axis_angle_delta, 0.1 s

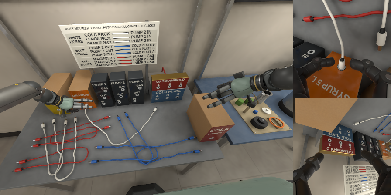R 491 -392 331, 54 38 -75, -58 82 0, 75, tips 0 -47 145, 23 102 129, 0 46 146, -23 102 129. L 660 369 83, 21 -41 -89, 0 91 -41, 26, tips 0 23 129, 23 -103 129, 0 -21 130, -23 -102 129. Base. Camera 133 -11 738, 66 -9 -75, -13 -99 0

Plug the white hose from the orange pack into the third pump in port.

right gripper: 7.5; thumb: 0.0 0.0 0.0; index: 0.0 0.0 0.0; middle: 0.0 0.0 0.0; ring: 0.0 0.0 0.0
left position: -1.1 -0.3 1.3; rotation: 0.67 0.05 -0.74 0.4; thumb: 0.0 0.0 0.0; index: 0.0 0.0 0.0; middle: 0.0 0.0 0.1; ring: 0.0 0.0 0.0
base: 0.0 0.0 0.0
